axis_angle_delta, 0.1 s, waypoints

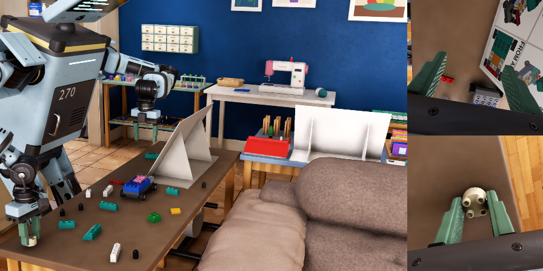R 273 -490 23, 1 0 -100, -12 -99 0, 30. L 330 147 158, -1 0 -100, 100 1 -1, 70. Base. Camera 1056 -1364 655, -29 92 -28, 95 31 4

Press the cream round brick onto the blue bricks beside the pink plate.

right position: 0.3 1.1 2.3; rotation: -0.44 -0.06 0.90 0.6; gripper: 2.0
left position: 0.0 0.0 0.0; rotation: -0.21 -0.14 -0.97 0.4; gripper: 7.0
base: -0.1 0.0 0.0
